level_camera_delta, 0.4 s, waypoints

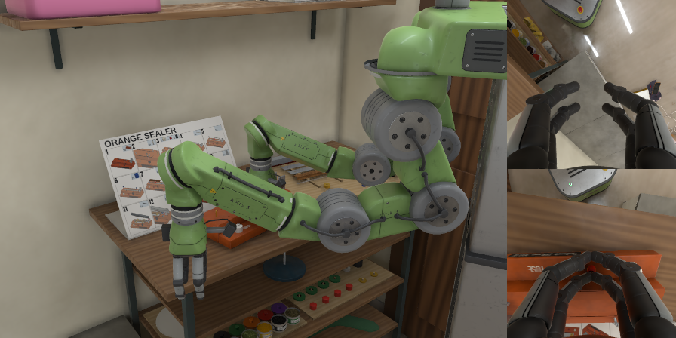R 16 654 1233, 0 100 0, -70 0 -71, 0, tips 18 -5 146, 18 5 146, -18 5 146, -18 -5 146. L -127 572 786, 0 100 0, 2 0 -100, 35, tips 18 25 147, 18 -25 147, -18 -25 147, -18 25 147. Base. Camera 716, 0 38 92, 100 1 0

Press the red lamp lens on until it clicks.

R501516499500500500500t500501498i500497498m500495498r500505498 L501500499500500500501t500501500i500500500m500500500r500500500 B500500500
